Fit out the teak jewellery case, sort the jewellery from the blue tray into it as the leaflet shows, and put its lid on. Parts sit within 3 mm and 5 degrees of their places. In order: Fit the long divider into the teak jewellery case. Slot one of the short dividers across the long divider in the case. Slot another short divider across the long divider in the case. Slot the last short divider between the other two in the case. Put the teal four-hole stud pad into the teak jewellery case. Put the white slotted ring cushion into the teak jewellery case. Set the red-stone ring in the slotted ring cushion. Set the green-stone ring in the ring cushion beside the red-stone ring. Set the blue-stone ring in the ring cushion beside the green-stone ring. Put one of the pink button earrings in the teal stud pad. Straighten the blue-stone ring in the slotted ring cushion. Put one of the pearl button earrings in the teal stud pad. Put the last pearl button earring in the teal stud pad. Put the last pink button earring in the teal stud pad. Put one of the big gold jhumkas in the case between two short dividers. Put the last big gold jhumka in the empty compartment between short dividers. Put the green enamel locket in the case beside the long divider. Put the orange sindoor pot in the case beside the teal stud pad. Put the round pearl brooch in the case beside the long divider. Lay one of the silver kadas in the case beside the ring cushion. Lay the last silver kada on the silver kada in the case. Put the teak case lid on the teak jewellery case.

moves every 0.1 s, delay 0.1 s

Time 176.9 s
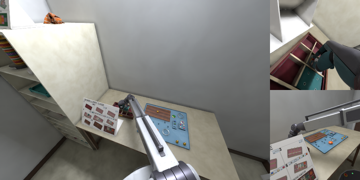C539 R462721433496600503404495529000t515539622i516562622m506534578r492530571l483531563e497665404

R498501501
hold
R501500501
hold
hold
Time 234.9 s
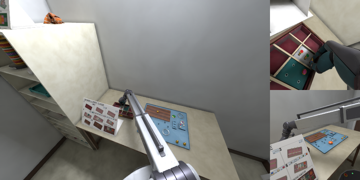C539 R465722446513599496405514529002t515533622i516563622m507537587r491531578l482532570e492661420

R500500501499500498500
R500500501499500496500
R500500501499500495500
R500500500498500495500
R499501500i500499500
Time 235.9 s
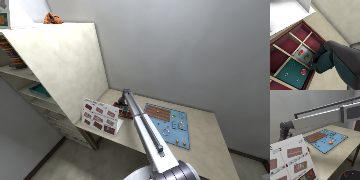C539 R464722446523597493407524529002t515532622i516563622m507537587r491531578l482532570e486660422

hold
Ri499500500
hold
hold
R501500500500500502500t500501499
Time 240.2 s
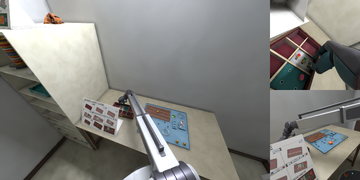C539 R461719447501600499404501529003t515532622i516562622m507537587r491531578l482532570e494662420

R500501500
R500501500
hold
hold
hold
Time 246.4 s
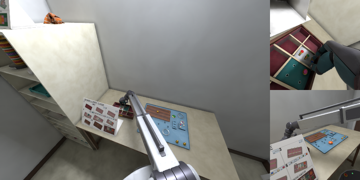C539 R465721446502600500404502529003t515530621i516560621m507537587r491531578l482532570e496663418

R502500500502500508500i499504501
R502500500502500507500
R502500500502500506500
R501501500502500506500
R501501500501500506500t500500501
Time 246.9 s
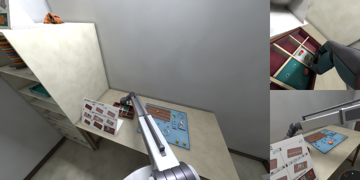C539 R465721446489599504405488529006t515530621i515565623m507537587r491531578l482532570e502667416

hold
hold
hold
hold
hold
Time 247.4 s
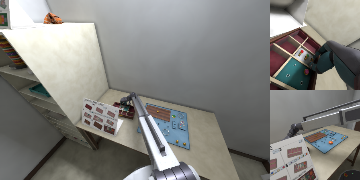C539 R465721446485599504406484529005t515531622i515565623m507537587r491531578l482532570e504668416

R500498501500500498500t500499500
R499496501499500495500
R499495501497500491500
R500495501496500488500
R502495500496500486500
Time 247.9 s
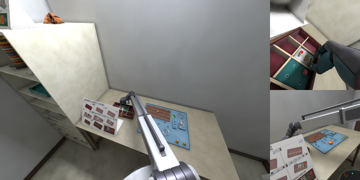C539 R465720446492600502405492529006t515530622i515565623m507537587r491531578l482532570e501665417

R503496499496500486500
R503498500497500491500
R502501501
R501501501500500499500
hold
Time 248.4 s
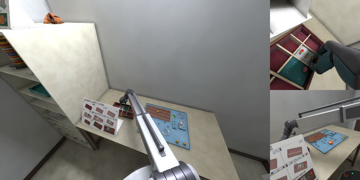C539 R467719445510599496405511529006t515530622i515565623m507537587r491531578l482532570e495660419

R500500500
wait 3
Rt500503500
Ri500499500
Rt500503500
Ri500498500
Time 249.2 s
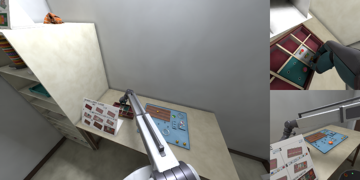C539 R466719445511599496405511529003t515532622i515565623m507537587r491531578l482532570e494660419

Ri500501500
Rt501506498i501495499m500499498r500500498l501500499
R501501500t500501500i500499500m500499500r500500499l500500501
Rt500502499i500497499m500499499l501500500
Rt500505498i501494499m500499497r500499497l501500498
R500501500t500507497i501492498m500498496r500499496l502499496
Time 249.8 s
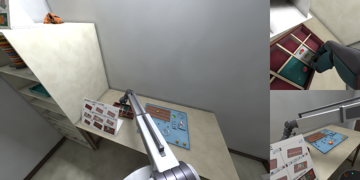C539 R467720445511599496405511529000t515536621i516562622m507536586r491531578l482532570e494660419

Rm500498496r500499496
Rt499494502i499505501m500501503r500501502l500501502
Ri499506502m500501503l500501502
Ri499506501
R501500501t500497501m500501501l500501502
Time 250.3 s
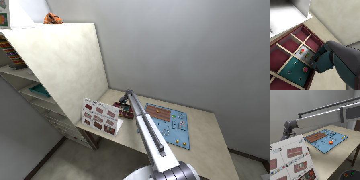C539 R466720445511599496405511529000t515536621i516559622m507535585r492531577l482532568e494660419

Ri500501500
R500501501
R499502500
Rl500500501
R500501500
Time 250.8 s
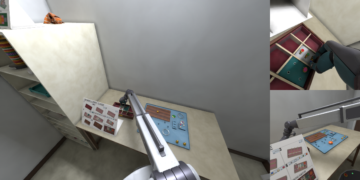C539 R466721446511599496405511529000t515533622i516561622m507536586r491532578l482533570e494661419

R500501501
R499500501i500501500
hold
R500501501
R500501501
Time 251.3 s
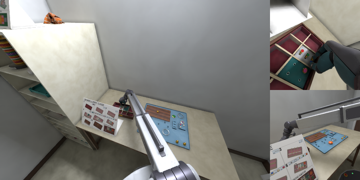C539 R466721446511599496405511529001t515533622i516561622m507536586r491532578l482532570e494661419

R499501500
hold
R500501501
R500500501
R500501501
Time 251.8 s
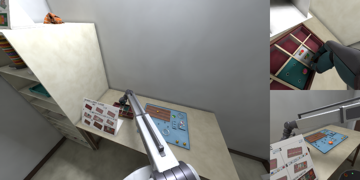C539 R465721446511599496405511529001t515533622i516562622m507536586r491532578l482532570e493661420

R499501501
hold
hold
R501500500i499501500
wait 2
R501498500t500497500i499503500
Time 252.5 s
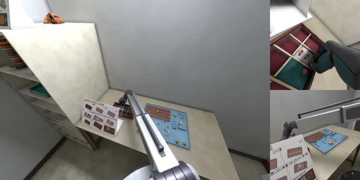C539 R465721446511599496405511529001t515533622i516562622m507536586r491532578l482532570e493661420

R501497500i499504500
R504497500i499503500
R507497499i500501500
R506498499i500499500
hold
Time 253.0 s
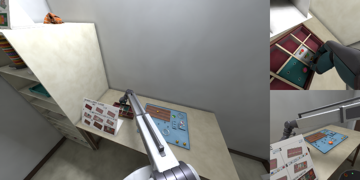C539 R466720445511599497405511529006t515531622i515566623m507536586r491532578l482532570e494660419

R501501500
hold
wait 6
R501501500
hold
hold
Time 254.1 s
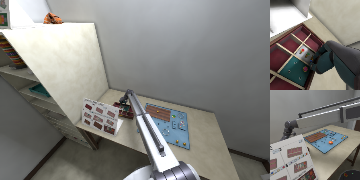C539 R467720445511599496405511529005t515531622i515565623m507536586r491532578l482532570e495661419

R500500500
R499500501
R499501501
R499501501
R499501501
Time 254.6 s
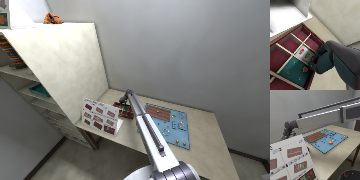C539 R466721445511599496405511529005t515531622i515565623m507536586r491532578l482532570e494661419

R499501501
R499501500
R499502500
R499502501
R499502501
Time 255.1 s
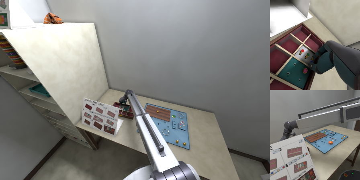C539 R465721446511599496405511529005t515531622i515565623m507536586r491532578l482532570e493661419

R499501501
R500501501
R500501500
R500502500
hold
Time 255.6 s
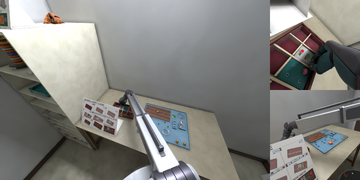C539 R465722446511599496405511529005t515531622i515565623m507536586r491532578l482532570e493662420

hold
hold
R501500500501500502500
R501500500501500504500
R501501500501500504500
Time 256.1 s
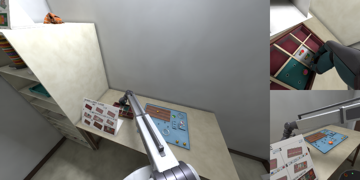C539 R465722446510599497405510529005t515530622i515565623m507536586r491532578l482532570e493663419

R501501501501500504500
R501501501501500503500
R500500500501500502500
R500500500500500502500t501501500
R500499501500500503500
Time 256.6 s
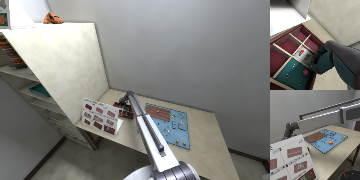C539 R464722446503600499404503529006t515530622i515565623m507536586r491532578l482532570e496664418

R500499501
R499499500501500501500
R499499500
R499499501
hold
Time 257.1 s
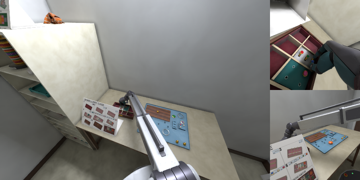C539 R464722446501600500404501529005t515530622i515565623m507536586r491532578l482532570e496664418

hold
hold
R501500500500499501500i501497500
R501500500499498501500i501495499
hold
R501499500i500496499
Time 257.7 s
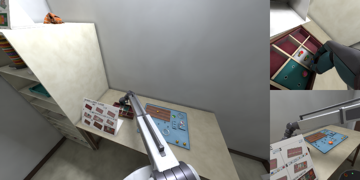C539 R464722446500600500404500528005t515530622i516563622m507536586r491532578l482532570e497664419

R502499500t500502500i499505501
Rt500504499i499503501m500499498r500499497l501499499
Rt500504499m500498496r500499496l501499497
Rt500504499i500498500m500498496r500499496l501499496
Rt500504499m500499496r500499496
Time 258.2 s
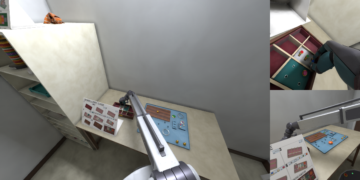C539 R464722446500600499404500528002t515533622i515564622m507536585r492531577l482532569e497664419

Rt500504499i500497499m500499497r500499496l501500498
Rt500504499
hold
R501500501501500502500i500499500m500500499
R501500501502500504500
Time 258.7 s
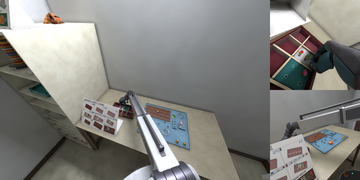C539 R464722446500600499404500528000t515535621i516561622m507534581r492530573l483531565e497664419

R501500500502500506500
R501500501502500507500t500502500
R502499501501500505500
hold
Ri500498500
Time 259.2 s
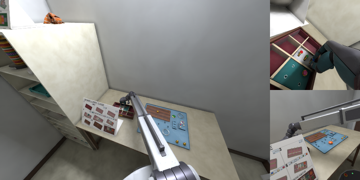C539 R464721446491600502404491528000t515536621i516561622m507534580r492530573l483531565e501666418

R500500501
hold
Rt500503499i500497499
Rt500504499i500497499
R500500500t500505499i500496499m500500499r500500498l501500500
